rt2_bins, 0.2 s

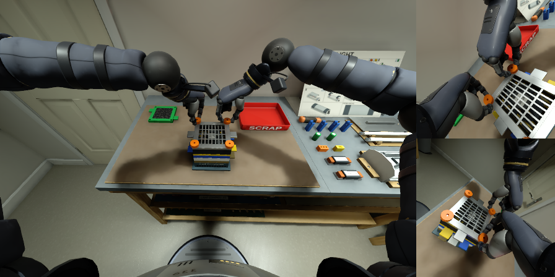R 500 -67 153, 0 1 -100, 2 100 1, 10, tips 16 29 124, 15 64 125, 7 45 62, -10 43 56, -22 42 51. L 503 37 154, 0 0 -100, -93 37 0, 10, tips 14 -29 124, 15 -63 125, 6 -45 63, -10 -43 56, -22 -42 51. Base. Head 0 48. Camera 129 -1 466, 67 0 -74, 0 -100 0

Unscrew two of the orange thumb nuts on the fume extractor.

0 128 128 128 127 128 211 255 128 128 128 128 128 128 128 128 128 128 128 128 128 128 128 129 128 128 129 128 211 255 128 128 128 128 128 128 128 128 128 128 128 128 128 128 128 128 128 128 128 128
